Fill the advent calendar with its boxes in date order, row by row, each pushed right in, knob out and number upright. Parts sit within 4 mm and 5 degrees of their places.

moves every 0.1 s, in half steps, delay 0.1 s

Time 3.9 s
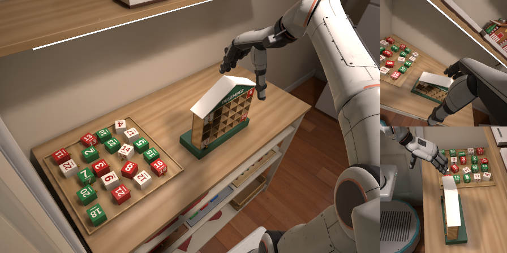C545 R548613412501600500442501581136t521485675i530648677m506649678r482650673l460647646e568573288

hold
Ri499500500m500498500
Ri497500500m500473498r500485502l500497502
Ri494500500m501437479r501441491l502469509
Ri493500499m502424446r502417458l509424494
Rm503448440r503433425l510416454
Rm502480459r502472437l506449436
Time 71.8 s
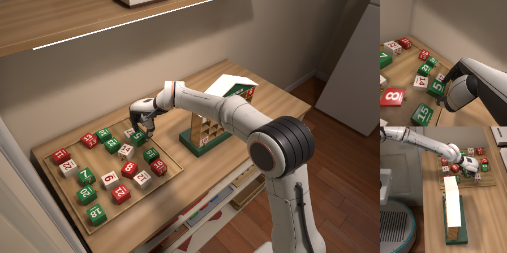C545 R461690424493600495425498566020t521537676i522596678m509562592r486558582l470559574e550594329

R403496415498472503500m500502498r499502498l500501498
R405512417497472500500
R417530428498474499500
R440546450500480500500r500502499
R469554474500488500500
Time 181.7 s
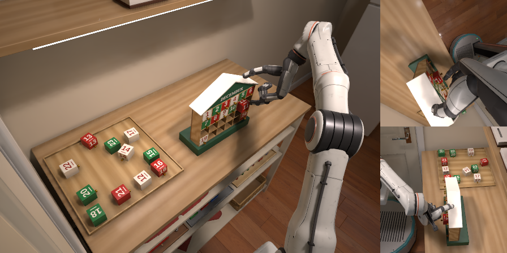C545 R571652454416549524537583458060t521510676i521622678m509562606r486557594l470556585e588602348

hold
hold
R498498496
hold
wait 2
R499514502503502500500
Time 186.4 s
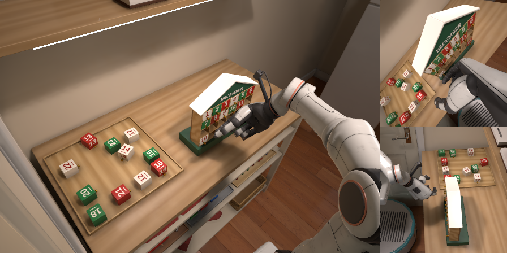C545 R532666400426561472512554583031t521530677i522603678m509562606r486557594l470556585e576582287

R395534419534448498500
R391536429533446500500
R382540447533446500500
R380542470533448502500
R377550498533448502500
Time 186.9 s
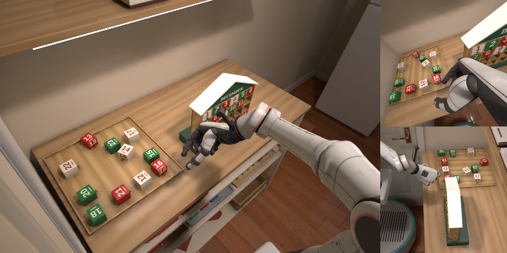C545 R503677381446574460468526591031t522530677i522603678m509562606r486557594l470556585e577582288

R384552525533452502500
R400554543530458503500
R421552546528464503500
R450542533520472503500
R476528515512482504500
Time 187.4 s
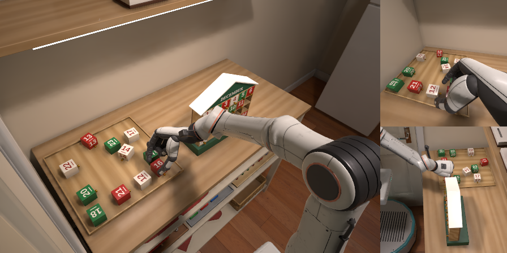C545 R478693389464586463432504573031t522530677i522603678m509562606r486557594l470556585e565585314

R491512506506492505500
hold
hold
hold
R503498500500502500500
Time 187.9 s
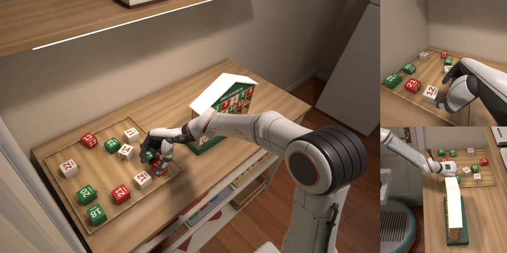C545 R476695390465587464427500569031t522530677i522603678m509562606r486557594l470556585e564586316

hold
R496502492
R487508480
R486518475
R488526479
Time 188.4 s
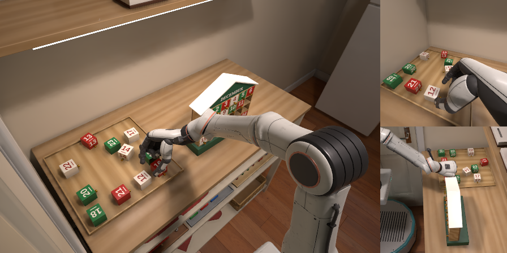C545 R475697388465587464428500569031t522530677i522603678m509562606r486557594l470556585e564586315

R492530487
R498530493
R501520498
R503510500
hold
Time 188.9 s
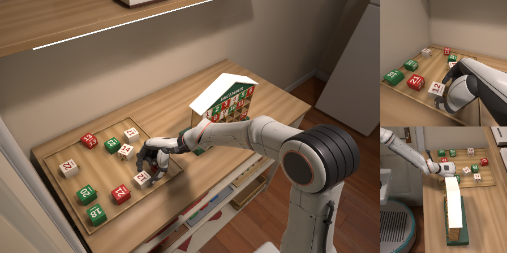C545 R473704386465587464428500569031t522530677i522603678m509562606r486557594l470556585e562587318

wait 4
R503498500
hold
hold
hold
Rt500506500i500497501
hold
Rt500506500i500496500
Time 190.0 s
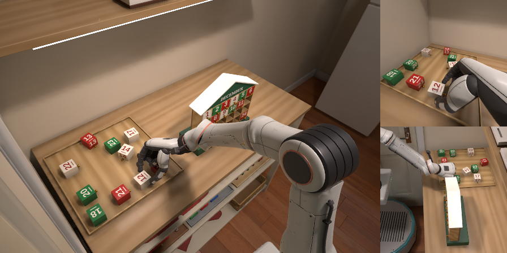C545 R473704386465587464428500569025t522534677i522601678m509562606r486557594l470556585e562587318

Rt499505500i499494500
Rt499505500i499494500
Rt500504499i500496499m500500499r500500499l500500499
Rt501513496i502487496m500500496r500501496l501500497
Rt502523493i503477493m500499495r500500496l501501496
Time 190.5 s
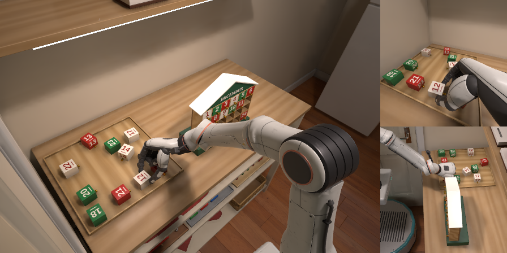C545 R473704386465587464428500569021t521537677i522598678m509562604r486557593l470556584e562587318

R503488500t502526493i503475493m500500495r500500496l501501496
R503472500498502499500m500500495r500500496l501501496
R518452496497512498500m500500495r500500496l501501497
R546436489496528495500m500500496r500501496l500501497
R582434487496540492500t503525493m500500496r500501496l500501497
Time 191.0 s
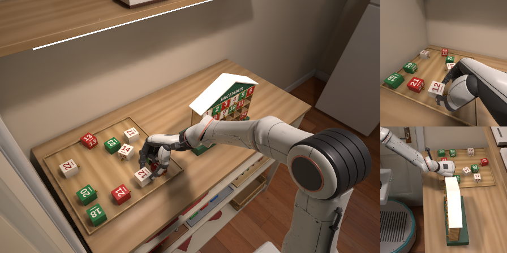C545 R478695385463587466435503576019t521538676i521597678m509561596r486557586l470558578e567584308

R613442492496546489500m500500496r499501496l500501497
R629458504497548488500m500500496r499501496l500501497
R633470519497548488500
R634478535500548487500m500502498r500502498l500501497
R630482547500546487500
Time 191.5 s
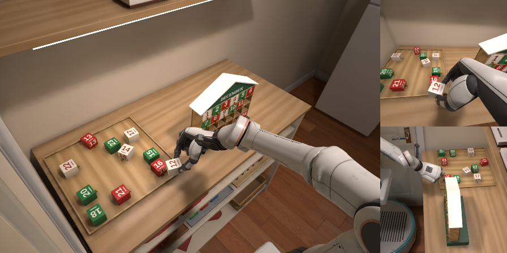C545 R510684388458589482476508597020t521538676i521597678m509562590r486559581l469559573e580583280

R624484558500546487500m500502498r500502498l500500499
R621482568501546488500
R618482576503544490500
R611480578503544490500
R612478581503544492500
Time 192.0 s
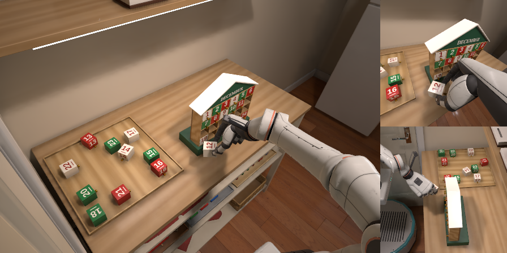C545 R542679407460592500519508598021t521538676i521597678m509564589r486561579l469559572e578583277

R609478581506542495500
R611478583508542496500
R608476583508542496500
R604476585508542499500
R603478592512544501500
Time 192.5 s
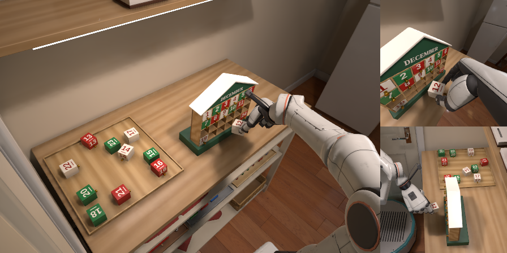C545 R571673430464591520554503584021t521538676i521597678m509564589r486561579l469559572e576582288

R589482594514542505500
R569484592514536508500
R542490574512528507500
R517494550509520504500
R502498527506512502500
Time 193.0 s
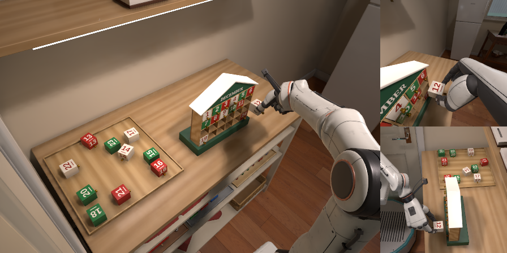C545 R586669451466586538575501566021t521538676i521597678m509564589r486561579l469559572e577582304

Rt501525492i504475493
R499498502
hold
hold
hold
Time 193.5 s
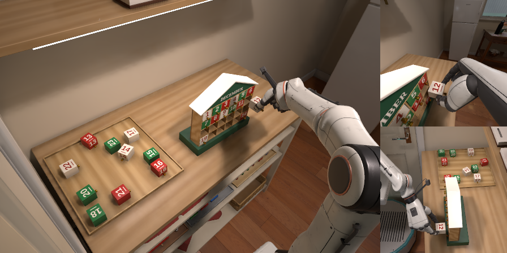C545 R586669453467586540577500564020t520539676i522597678m509564589r486561579l469559572e577583305

hold
hold
R500500497
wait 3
R488500506500502500500
R478500513500504500500t503525493
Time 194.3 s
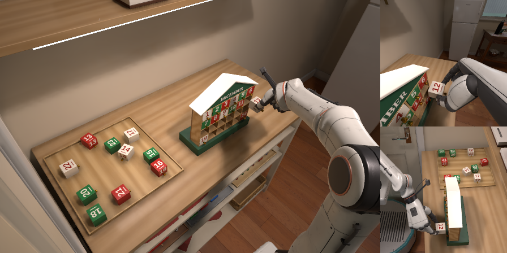C545 R586669453467586540577500564020t520539676i522597678m509564589r486561579l469559572e577583305

R480500513500504500500
R488500509
R492500507
R492498507
R492500507500502500500
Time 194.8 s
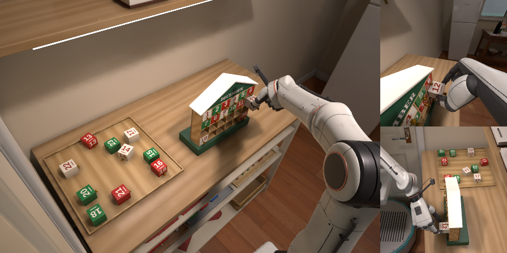C545 R582670456468586540578500562020t521539676i522597678m509564589r486561579l469559572e576583308

R491502508500504500500
hold
R495502504502502501500
hold
hold
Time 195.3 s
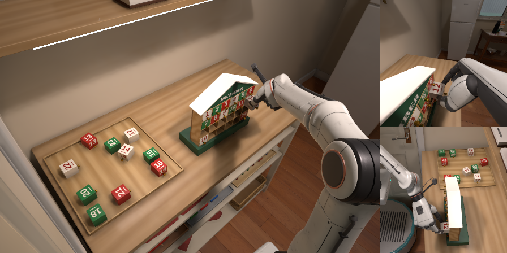C545 R581670457469585542580500561020t519539676i522597678m509564589r486561579l469559572e576583309

R491504508500502500500t506525493
R484504515
R479504522
R482504521
R486506515500500500500
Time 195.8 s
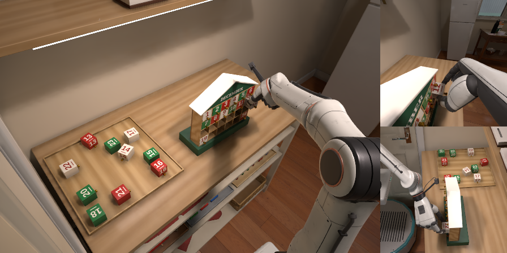C545 R579670460469586542580500560020t519539676i521597678m509564589r486561579l469559572e576584312

R491504508
Rt506526493i504474493
hold
Rt505520495i503480495
R499502502t502507499i501493499
R500500500t500499500i500501500
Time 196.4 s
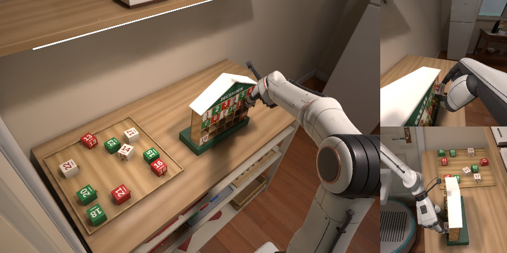C545 R578670460469586541580500560021t520538676i522598678m509564589r486561579l469559572e576584312

R501500498t500499500i500501500
R505500494500502500500t500499500i500502500
R515498484496504505500t500498500i500502500
R524498475493508510500t500493500i500505500m500499503r500499502l500499502
R531496468490512513500t501485500i500510500m500499508r500496504
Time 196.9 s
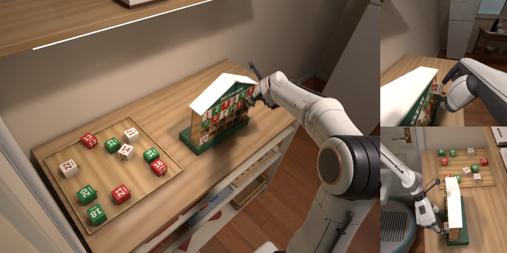C545 R580670458468585541582504557027t519534676i521602678m509564589r486560580l468559573e576584310

R531494468488514516500t502483500i500515500m500499508r500498508l501497507
R523480480482522527500t501484500i500516500m500500509r500499506l501499504
R510470493475530536500t501490500i500509500m500499508r500500504l501498507
R504460498468536543500m500499507r500500503l501499506
R504456498464540548500r500500503
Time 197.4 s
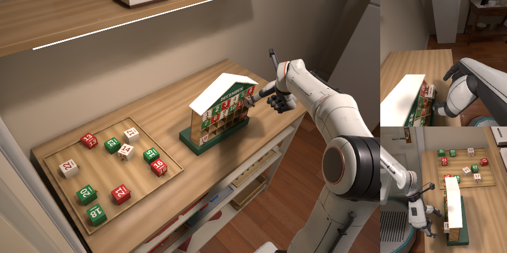C545 R585664453453581535588536532056t521513676i521620678m509562604r486557589l469556582e578584313

R506452499463542552500r500500503
R507454498463542552500r500500503
R505456496464540551500r500500503
R502460497467536548500
R497472500475526536500
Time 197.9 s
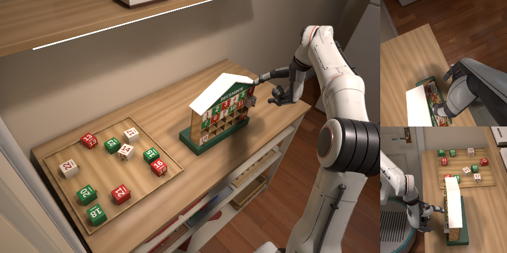C545 R585651452432565535563575482057t521512676i521620678m509562605r486557593l470556584e584590330

R491486506482518524500l500500501
R474504515489510514500
R461518526
R459520524
R470514517
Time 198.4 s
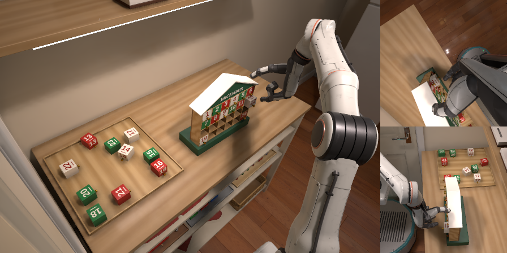C545 R578652458428560536552580470057t521512676i521620678m509562605r486557594l469556585e585595338

R485506506
hold
R500498497
hold
R498502499
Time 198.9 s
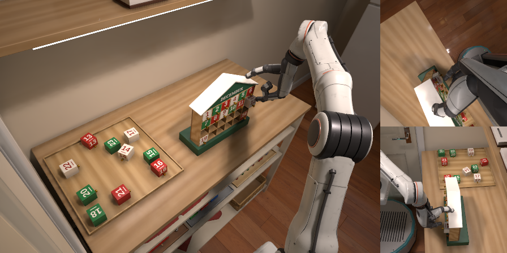C545 R576653459428560536552580471057t521512676i521620678m509562605r486557594l469556585e584595339

R496512502505500496500
R495524504509498494500
R497530500511496496500
R501528498513496500500
R496526499518492506500t499505501
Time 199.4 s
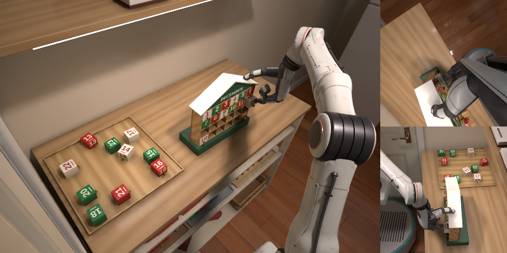C545 R576658460428557539554582479065t523504676i521620678m509562605r486558594l469556585e584593335

R489520502522490511500t498510501
R488516506522490514500t496513501
R484512511521490516500t494515500
R484512511521492516500t493516500i502494501
R486512509519492514500t493516500i503492501
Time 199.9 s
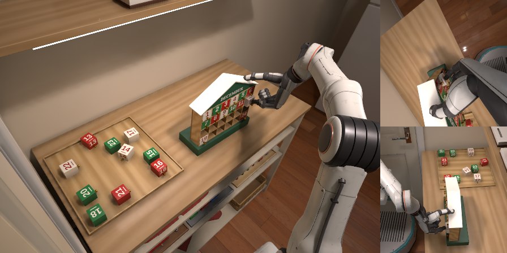C545 R574659462418539543543590499066t525506677i519626677m509562605r486557594l469556585e585591331

R487512508516494512500t492517500i503491501
R490512507511496506500t491517500i503490501
R490508503508496503500t491518499i504490500
R492506501503498500500t491519499i505490501
R493500500494502495500t490519499i505489501
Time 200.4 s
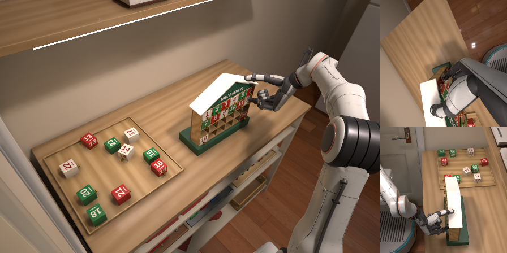C545 R574660463416532543537593504063t524508677i520624678m509562605r486558594l469556585e586591330

R496490495484506491500t490520499i505488501
R510472490482506494500t491520498
R521458486484504498500
R518466489492502501500i499498500
R506482495t501499500i498501499
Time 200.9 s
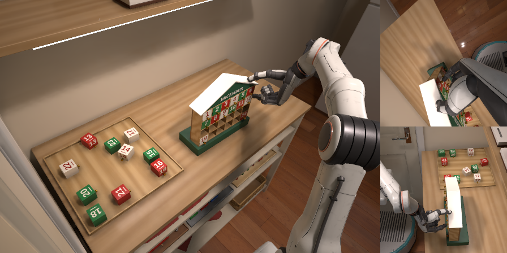C545 R577653461419541543540591489038t514528675i524613679m509562605r486558594l469556585e587592332

Rt505488502i497506500
Rt506486502i498506500
Rt505490501
Rt502495500
Rt501505500
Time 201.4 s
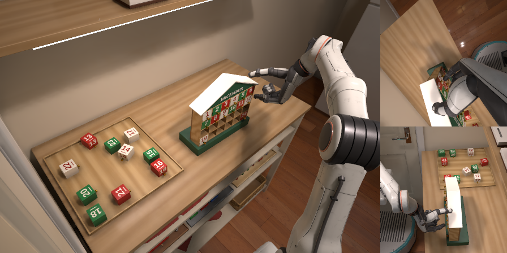C545 R577653461419540542540591489055t521514677i522619678m509562605r486558594l469556585e587592332

R510492490t500511500i500494500
R523486480t500512500i500489500
R525482464499498492500t500511500i500489500
R517482450496494479500t500503500i500495500
R486480429488490469500t500502500i500494500
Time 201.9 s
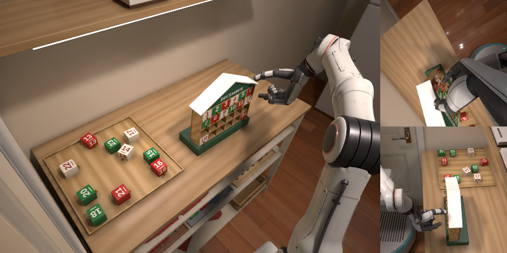C545 R582650454421546540546588489035t521528677i522608678m509562605r486558594l469556585e586590327

R449480407484484461500i500496499
R419482402484482461500t501509498i501489498m500500498r500500498l501500498
R402486404484482465500t500501500i500499500m500500501r500499500l501500500
R391490409484480468500t500508499i500493499m500500499r500500498l501500498
R387494413486480472500t499497501i499503501m500500501r500500501l500500501
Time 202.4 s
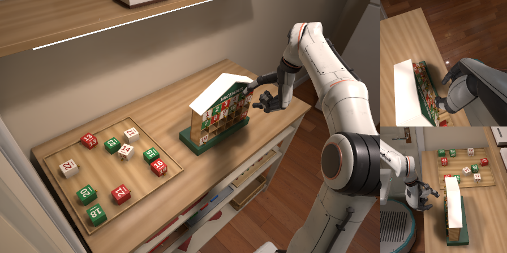C545 R562648429436574522573567488027t522532676i522600678m509562605r486557593l470556584e576584310

R381498419488482476500
R375504427491482478500
R371512436494482481500
R369518445498484483500
R366524452501484486500
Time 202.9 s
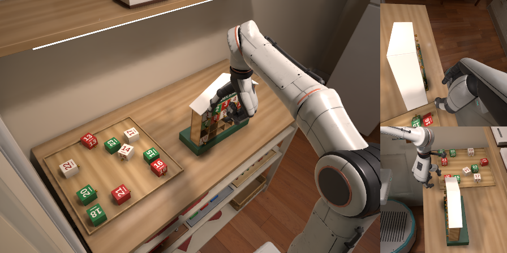C545 R529650410451586509587550496030t521530677i521603678m509562605r486557594l470556585e571583305

R367528461502482487500
R369530472507480488500
R365534484513478490500
R368538496516476492500
R370540507519474494500
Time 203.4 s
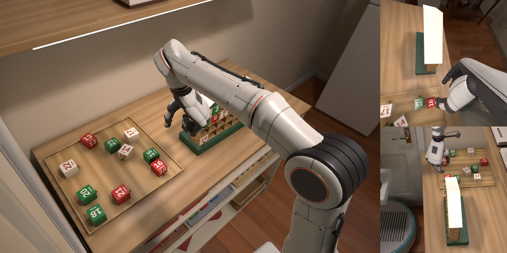C545 R494659405462592509592537517030t521530677i521603678m509562605r486557594l470556585e558586312

R369542515521472496500
R370544520522470497500
R372544524524468498500
R375544527526468499500
R377546528524470501500
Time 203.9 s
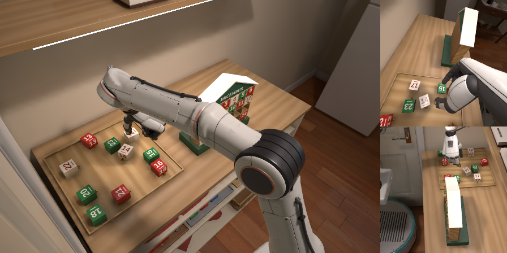C545 R459672411464592516585524548030t521530677i521603678m509562605r486557594l470556585e539594319

R377548528526468502500
R377550528529468502500
R378552526529466502500
R391554526524468501500
R408554523522470501500
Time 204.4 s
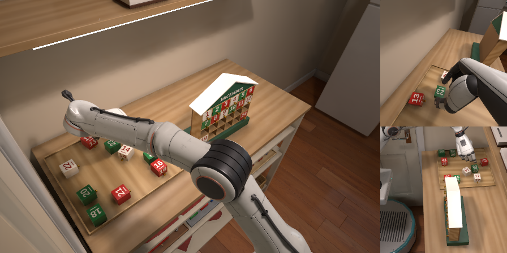C545 R426687419461589525567508574031t521530677i521603678m509562605r486557594l470556585e520609324

R434546518517478500500
R464534511513484500500
R488516509508492499500
R499506504
hold
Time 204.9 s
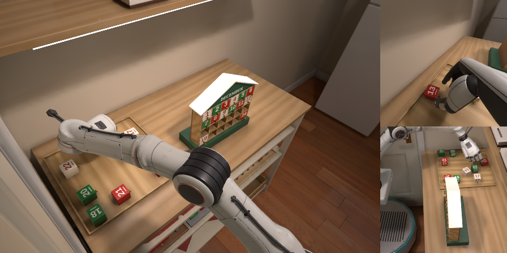C545 R416695422460587528557500582031t521530677i521603678m509562605r486557594l470556585e515616325

R504498501500500503500
hold
hold
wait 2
R504496501
R506496502
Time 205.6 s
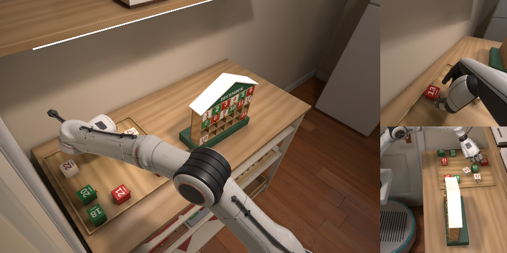C545 R416695422459587529557500582031t521530677i521603678m509562605r486557594l470556585e515615325

hold
hold
hold
R494504505
R483514512
R480526513
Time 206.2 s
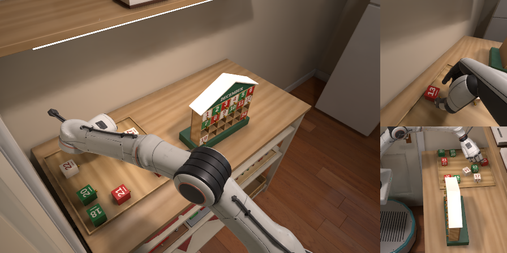C545 R415696423459587529557500582031t521530677i521603678m509562605r486557594l470556585e513618327

R486532509
R494532505
R499526502
R502514501
hold
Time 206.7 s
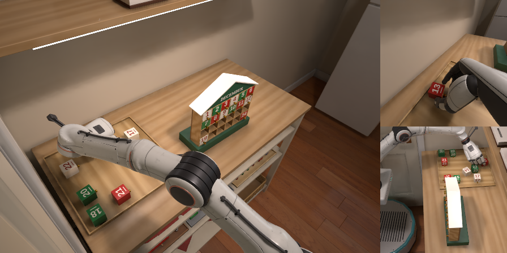C545 R412704425459587529557500582031t521530677i521603678m509562605r486557594l470556585e510623328

hold
hold
Rt500507500i500494500
hold
Rt500506500i500494500
Rt500501500i500498500
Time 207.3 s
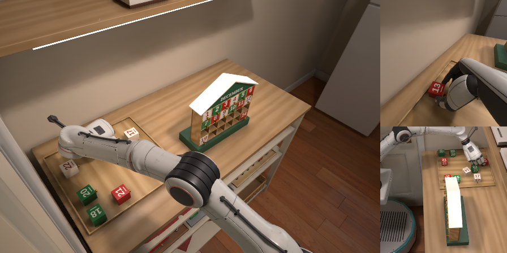C545 R412704425459587529557500582023t521535677i521598679m509562605r486557594l470556585e510623328

Rt501509498i501490498m500500499r500500498l500500498
Rt502519495i503480495m500500496r500500496l501500496
Rt502527492i503473492m500500495r500500496
Rt502525493i503474492m500500495r500500496l501501496
R504488498t502526493i504473492m500500495r500500496l501501496
R504470498m500500496r500500496
